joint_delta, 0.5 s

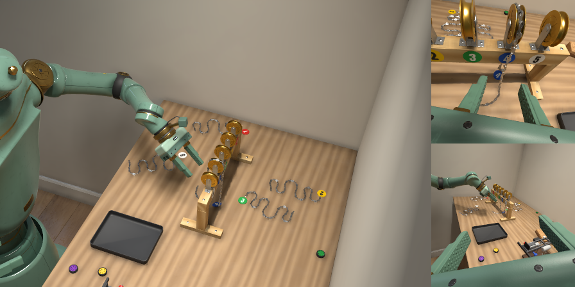R joints 0 42 66 131 -82 101 -82, 338 -348 298, 56 82 -13, 79 -48 38, 110. L joints 66 45 -50 114 -164 79 16, 635 183 129, 75 -25 -61, -32 -95 0, 51. Torso joints 220. Base. Camera 905 -944 1351, -13 71 -69, 97 24 6

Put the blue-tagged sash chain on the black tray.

R501501501500501500501500 L522503470491501494525500 B500500500
